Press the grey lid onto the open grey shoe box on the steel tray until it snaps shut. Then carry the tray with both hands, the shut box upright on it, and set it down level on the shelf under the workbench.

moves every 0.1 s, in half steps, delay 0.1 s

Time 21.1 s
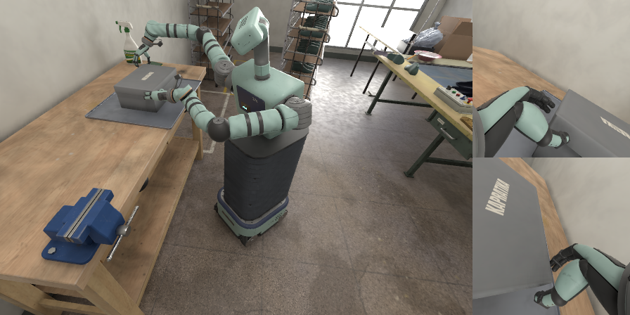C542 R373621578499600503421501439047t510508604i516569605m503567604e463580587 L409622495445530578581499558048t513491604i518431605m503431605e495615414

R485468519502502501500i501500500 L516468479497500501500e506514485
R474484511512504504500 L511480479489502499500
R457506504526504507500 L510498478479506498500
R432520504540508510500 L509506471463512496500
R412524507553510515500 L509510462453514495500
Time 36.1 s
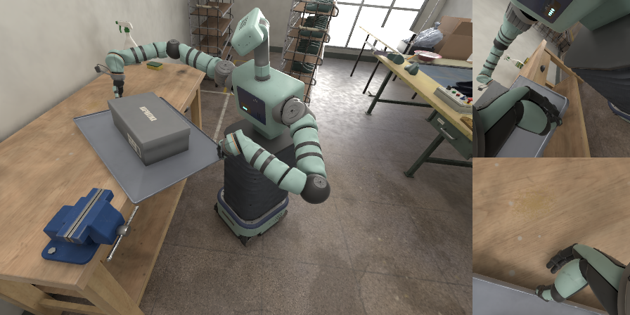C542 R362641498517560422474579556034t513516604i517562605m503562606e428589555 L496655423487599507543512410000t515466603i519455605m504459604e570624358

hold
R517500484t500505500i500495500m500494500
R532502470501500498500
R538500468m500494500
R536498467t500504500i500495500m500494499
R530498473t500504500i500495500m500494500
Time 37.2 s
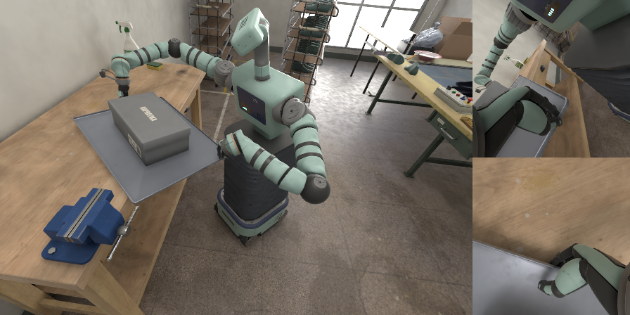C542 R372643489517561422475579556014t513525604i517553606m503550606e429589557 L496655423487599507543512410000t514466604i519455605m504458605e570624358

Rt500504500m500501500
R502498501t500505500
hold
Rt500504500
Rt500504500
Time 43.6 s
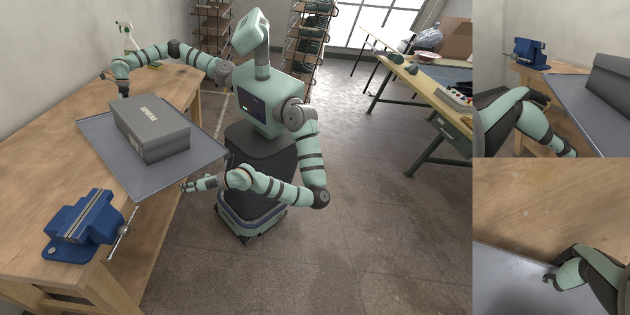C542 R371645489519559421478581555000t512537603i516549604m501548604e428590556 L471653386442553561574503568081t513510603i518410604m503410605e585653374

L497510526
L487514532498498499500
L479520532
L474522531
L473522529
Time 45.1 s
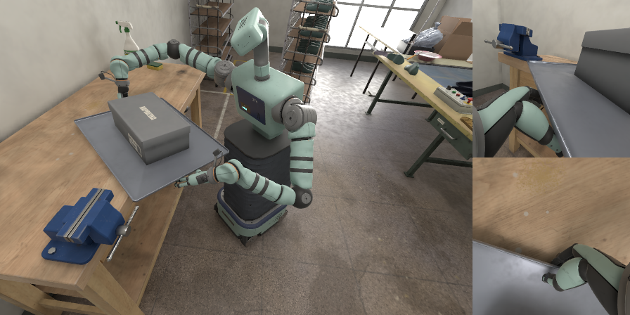C542 R371644489520558421479581554000t513537603i517549604m506549604e428590556 L462661399443555561573501568081t513510603i517411604m503410605e575663381

R507478499502502496500 L505454503498500495500
R505478498502502496500 L505456503498502495500
R504478497502500496500 L504456502498502495500
R504480497 L503458504498500495500
R505482498504500497500m498485490 L503464504i503501500
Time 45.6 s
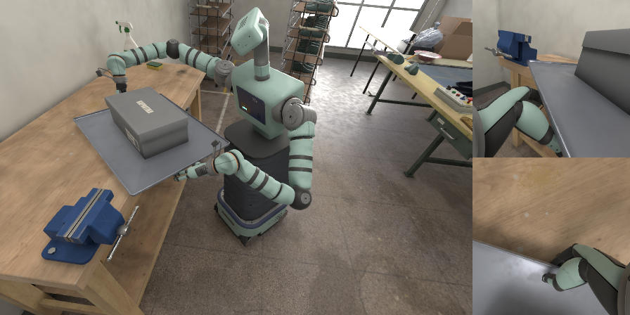C542 R371640489523557421483582554000t513537603i517549604m506549604e428589554 L462651399446558561573496569081t512511603i517411604m503410605e570657375

R505484498 L504472502499502497500i503502500
R506488497 L504480502i503503500
Lt501500500i502503501
Li502504502
Li501504501
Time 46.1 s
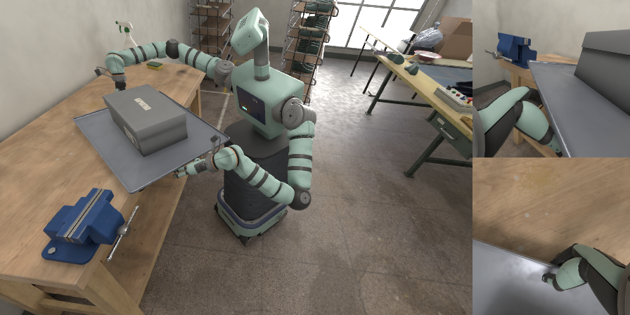C542 R371639489524557421484582554000t513537603i517549604m506549604e427588554 L462648399447558562573494568081t513510603i518414604m503410605e568654373

Li501505501
hold
Li502504501
Li502504501
Li502504501
Lt500501500
Rt507529483m498484490 Li501502501
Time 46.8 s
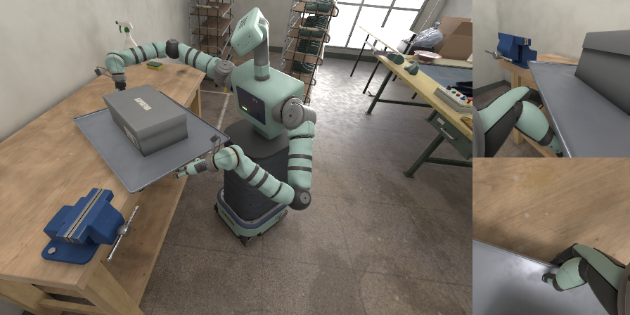C542 R371639489524557421484582554000t513537603i517550604m506549604e427588554 L462648399447558561573494569081t513510603i518422606m503410605e568654373

hold
R507492495 L506492501i501500500
R513492489502500501500 L513492498496500500500i502499500
R521492477502498501500 L524490490t500499500i502498499
R533490459501496503500 L543490480497498501500i502498499
R545490445499494502500 L559490470497496501500i502498499
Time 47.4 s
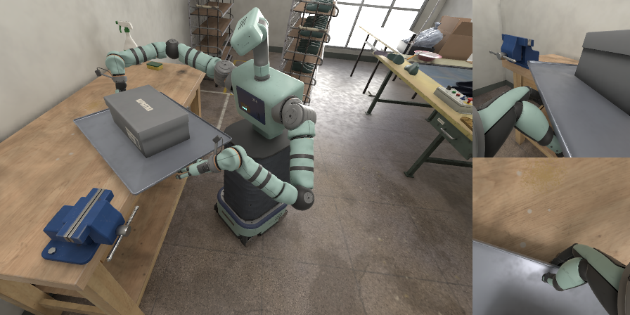C542 R373639486525556421483583554000t513537603i517550604m505549604e427588553 L466648397446559561572494569081t513511603i517421606m503410605e571654372

R554490433499494502500e493494478 L572490464497494501500
R558490429499492502500 L578492460497494501500i502499500
R561490428499492502500 L581492459496494500500i502501501e586476510
R563494429500492500500 L580492461496494498500e583474515
R562494431500492500500 L579492463498494499500t501500500i502503501e584470520
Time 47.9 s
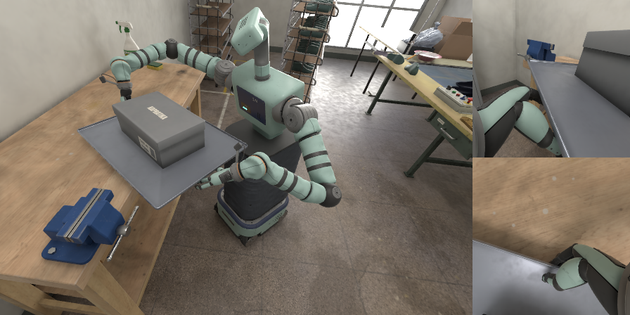C542 R387638468530554421479584550000t513537603i517549604m505549604e426588550 L485647385442559556566495575081t512510603i517419606m503410605e594649373

R564494432500494500500 L581494464497496501500e583470526
R566494431500494500500 L582496465496496500500t501500499e578472533
R566496431498492499500t508528483m499483489 L582496465496494498500e571476538
R567496434497492501500 L580496466498494499500
R568498437500492500500 L579496467497496501500t500500501i501500500
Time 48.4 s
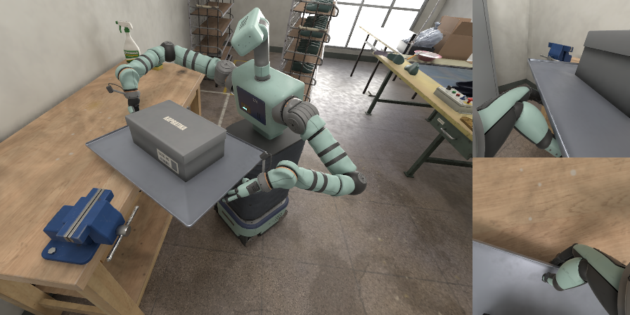C542 R403639449536552423477585547000t513537603i517549604m505549604e423589542 L507648374438559552561494579081t513510602i518421606m503410605e617642383

R568498437500492500500m500484490 L580496470496496498500
R568500437498494499500 L580498470496494498500e542494549
R568500437498492499500 L580500470498494499500t500499500e535502553
R568500437498492499500m500483489 L581502471496496498500t500498500
R569502439498492499500 L580502473496496498500
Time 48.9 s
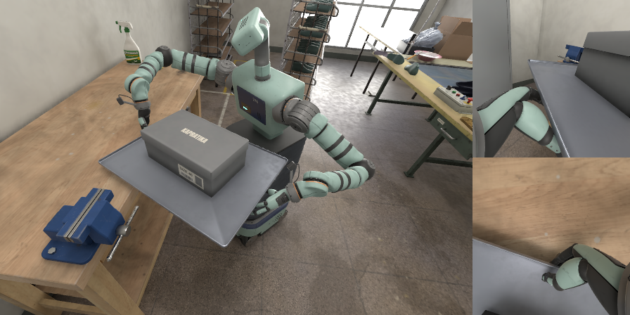C542 R420641432542551425474586543000t514538603i517549604m505549604e421590529 L529649364435558548556494583081t512510603i517421606m503410605e632640399

R569504439498492499500 L579502472498494499500t501499500
R569504439498492499500i500479490m502485491e504504429 L578504474496494498500
R569506439498492499500 L579506476496494498500t501499500i502500500
R568508441498492499500t507527484m503487492 L579506476496494498500
R568508441498492499500 L578506478496494498500t500501500
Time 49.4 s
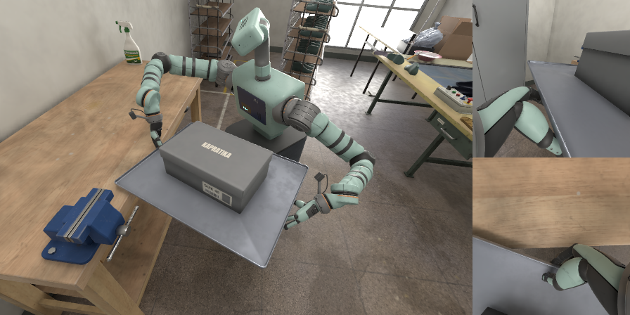C542 R438644414548549427472587540000t514538603i517549604m500549604e421593512 L552653355431558543549493587080t513508603i517421606m503410605e638641412

R566510440498492499500 L577506480496494500500t499502500e504504522
R565512442498492499500t506526485m503485491 L577508480496494500500t499502500e500510521
R565514442498492499500 L576512482498494499500t500502500
R565518442496490498500 L575516483498492499500
R562520443496490498500 L572520484496492498500
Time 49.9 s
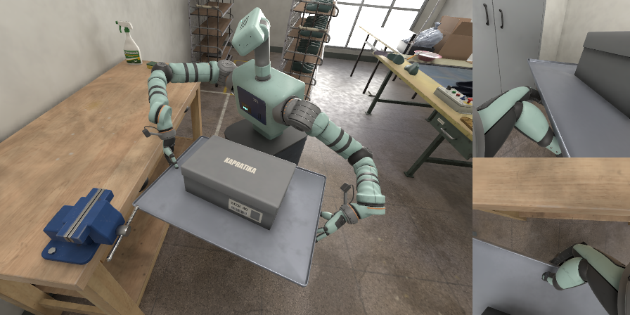C542 R455649397555547430470589536000t514538603i518549604m502549604e425597494 L573658347428558538542493590081t512511603i518421606m503410605e640642420

R561524444498490499500 L570524488496492498500
R561532446496490498500t505525485m503484490 L569528489496492498500t501499500
R558538447496490498500 L566534492497492496500
R553546451496490498500 L557544494497492496500
R545554458496490498500 L549552497496492498500i501501500
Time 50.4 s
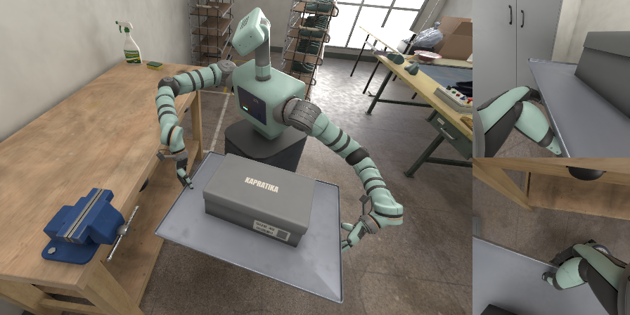C542 R470660381562544435469590530000t514539603i517549605m502550604e435606476 L593669343425558531534493594081t513510603i518421606m503410605e640644424

R536564467497492496500 L538560505496492498500
R525570479497494496500t504524486 L527568510497494496500i501501501
R514576491495494497500 L511574513497496496500i501501501
R504576502496496498500 L500572518
R495568509498498499500 L491564518i501500499
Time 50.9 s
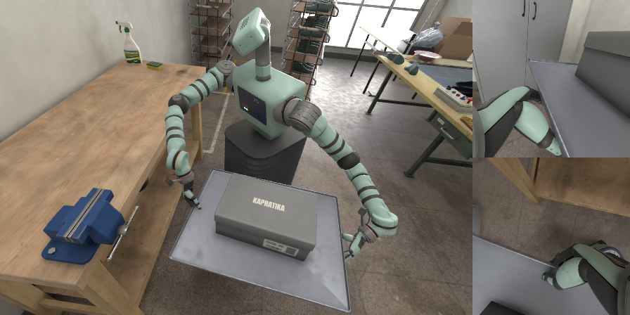C542 R476681375568540439469592525000t514539603i517549605m502550604e446620468 L601690344423558526527492596081t513510603i517421607m503410605e634653427

R493554512498498499500 L485552515t501499499i501499499
R497536510 L487534511i501497499e477524501
R501518507498500499500 L492516507t501498499
L495502504496500498500t503497501
Rt503524487m503483489 Lt503496501i502500500
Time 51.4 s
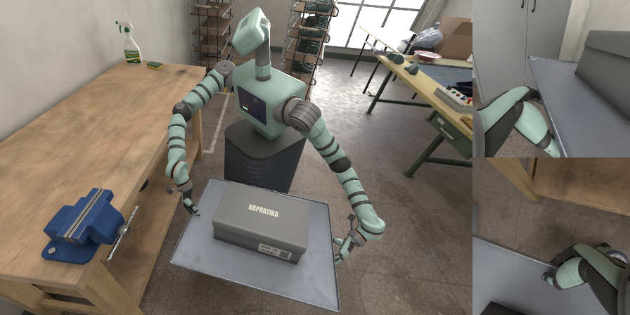C542 R474693376569539439470592524000t514539603i517549605m502550604e449630469 L599702347423558526527493596081t512509602i517419606m503410605e628660428

Li502502500
R508494502501500498500 Lt501498501i502502501
hold
R505492503
Li501502500
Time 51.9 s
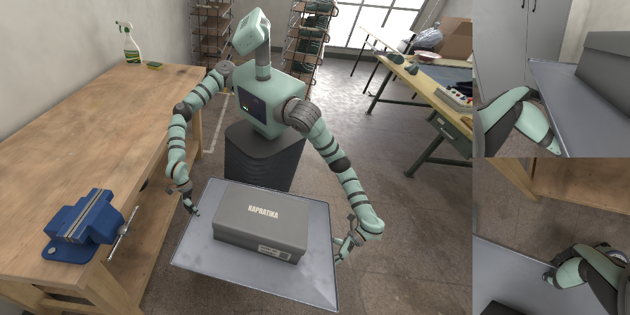C542 R474694376569539439470592524000t514539603i517549605m501550604e449630469 L599702347423558526527493596079t514506603i517420606m503410605e628660428

L497490501i501501500
hold
Lt500501499i501500500
Rt502523486m503483489
hold
Lt501500500
Lt501499500
